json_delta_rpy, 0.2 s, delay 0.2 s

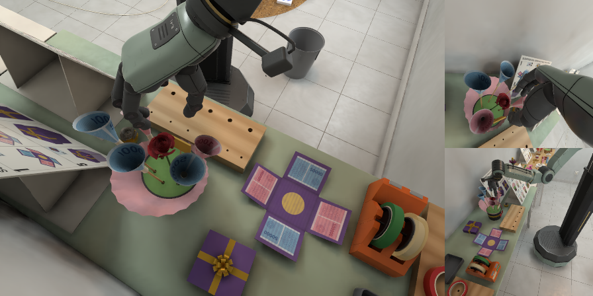R 717 60 1032, -2 -7 -100, 35 -94 6, 53, tips 19 20 149, 31 92 150, 8 92 150, -13 48 79. Camera 944 165 1369, -46 -2 -89, -11 99 4

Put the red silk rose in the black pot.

{"arm": {"position": {"x": -14.5, "y": -0.8, "z": 10.2}, "rotation": {"roll": 0.5, "pitch": -3.5, "yaw": 0.1}}}
